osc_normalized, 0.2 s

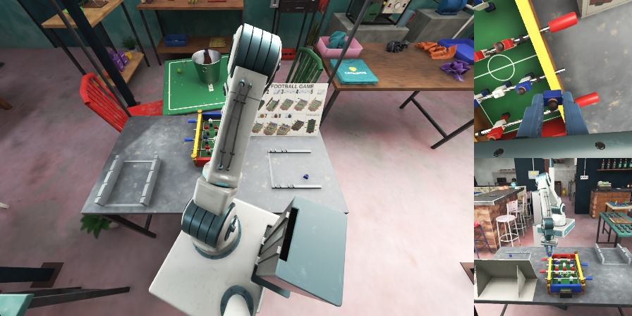R 204 -484 161, 0 0 -100, -99 -16 0, 22. Base. Head -67 56. Camera -50 84 812, 22 -51 -83, -92 -39 0

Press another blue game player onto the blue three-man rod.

[0.285, 0.110, -0.012, -0.002, 0.003, 0.202, 0.79, 0.000, 0.000, 0.000, 0.000, 0.000]
